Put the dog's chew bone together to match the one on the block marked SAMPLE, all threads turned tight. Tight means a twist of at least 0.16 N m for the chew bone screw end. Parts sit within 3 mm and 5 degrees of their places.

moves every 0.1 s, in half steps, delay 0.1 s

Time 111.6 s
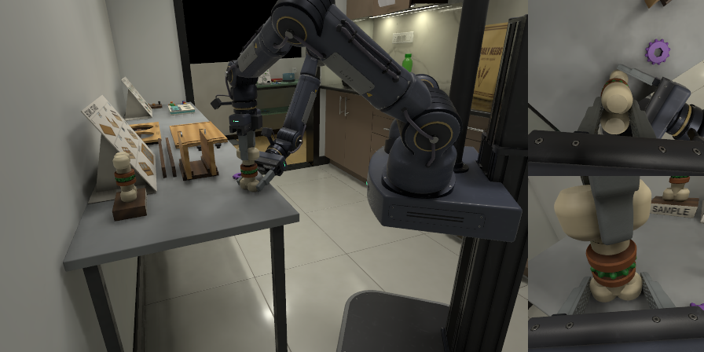C522 R483597471441541431424500565069e547503534 L484575473500600500549500587036e517488408

L502498499500560500500
L503498501500522500500
hold
hold
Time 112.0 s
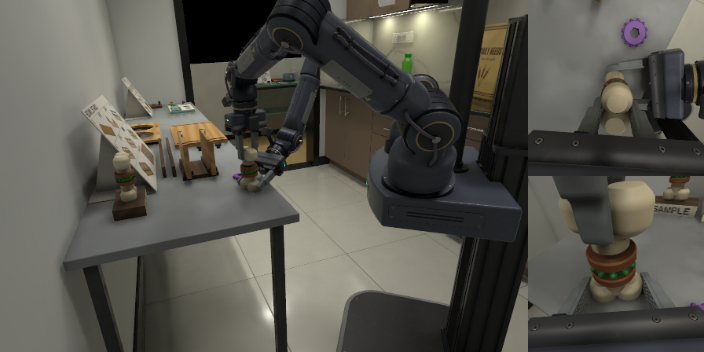C522 R483597471441541430424500565069e547503534 L484575473500600500583500555036e515491406

L503500501500500500540
L502500499501498502540
L502498499501498502540
L502498499500496500540
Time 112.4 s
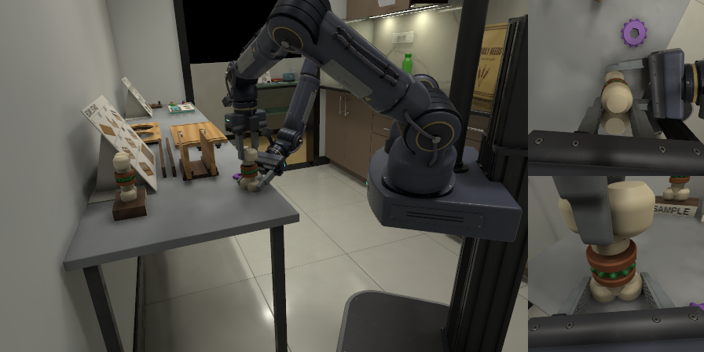C522 R483597471441541430424500565069e547504534 L484575473500600500583500556040e515491406

L503498501500492500533
L503500501500486500500
L502498499500466500500
L502498499500442500500
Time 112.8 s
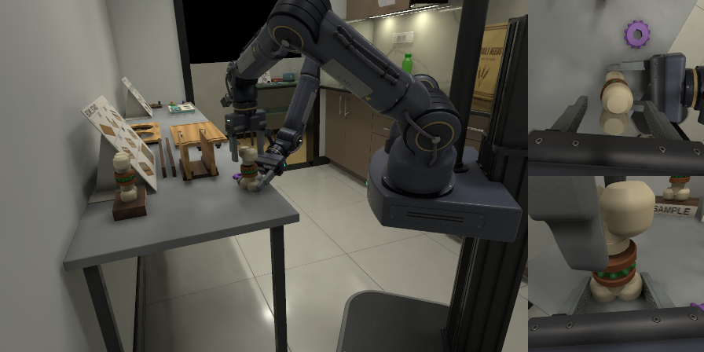C522 R483597471441541430424500565069e547503534 L484576473500600500577500564080e516491406

L503498501500420500500
L503498501500404500500e509490513
L501498502500398500500
L502498499500396500500
